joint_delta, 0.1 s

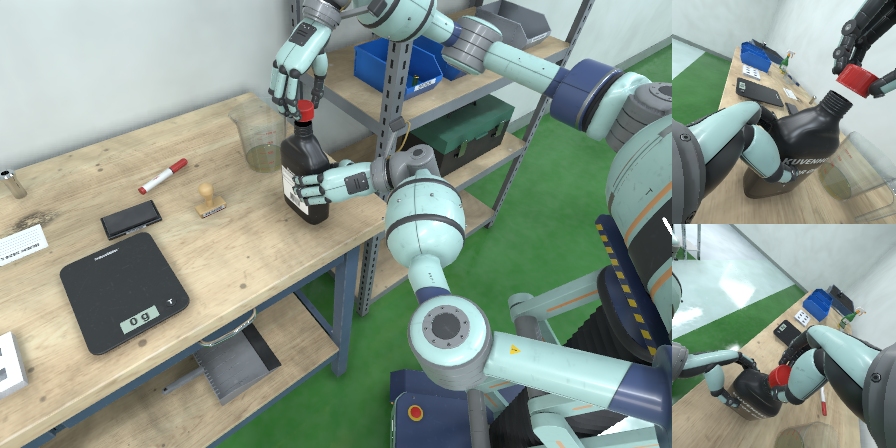R joints 88 46 -57 79 96 -86 -21, 615 -252 255, -1 0 -100, 57 82 -1, 33, tips 15 23 124, 21 70 125, 4 71 125, -12 65 122. L joints 70 -12 -85 79 1 -88 155, 597 -238 115, 62 -62 -49, -70 -71 0, 54, tips 15 -17 124, 21 -86 125, 4 -86 125, -13 -83 122. Torso joints 408. Camera 492 379 642, 6 -68 -73, -99 -12 3

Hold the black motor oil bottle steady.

R500500500500500500500485t501509498i500494499m500497499r500500500 L500500500499500501500482t504456483i499527496m500515497r500507499
